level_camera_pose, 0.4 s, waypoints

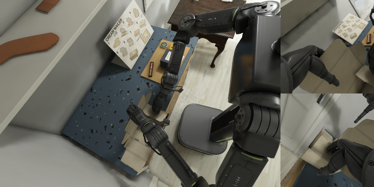R 8 868 282, -10 98 -15, -54 -18 -83, 66, tips 13 0 104, 17 79 106, 4 79 106, -11 79 102, -23 79 90. L -107 709 205, -25 91 32, 58 40 -71, 81, tips 12 9 104, 18 -88 105, 3 -88 105, -10 -88 102, -23 -85 88. Base. Camera 1759, -13 91 40, 99 14 0
R502717320490598485446482417066t500500500i500500500m500500500r500500500l500500500 L473677301475591532558540429081t500500500i500500500m500500500r500500500l500500500 B500500500

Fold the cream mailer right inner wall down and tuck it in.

R500720319490598485447482417064t500501500i500499500m500499500r500499500l499500500 Li501500500l499498498
